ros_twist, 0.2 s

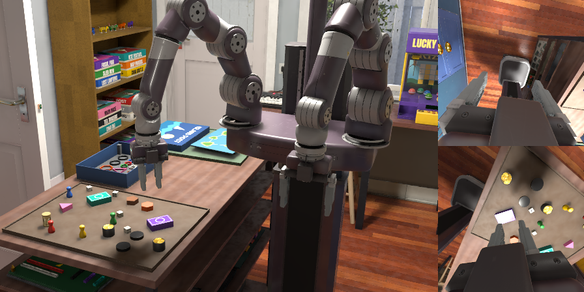R 351 -341 161, -1 2 -100, 67 -74 -2, 32. L 401 105 213, 0 0 -100, 0 -100 0, 94. Base. Camera 1451 322 738, -87 -36 -34, -39 92 2

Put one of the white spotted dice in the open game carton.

right_twist: {linear: {x: 0.032, y: -0.180, z: -0.111}, angular: {x: 0.02, y: -0.02, z: 0.66}}
right_gripper: {position: 0.032}
left_twist: {linear: {x: 0.000, y: -0.002, z: 0.000}, angular: {x: 0.00, y: 0.00, z: 0.00}}
left_gripper: {position: 0.094}
cmd_vel: {linear: {x: 0.000, y: 0.000}, angular: {z: 0.00}}
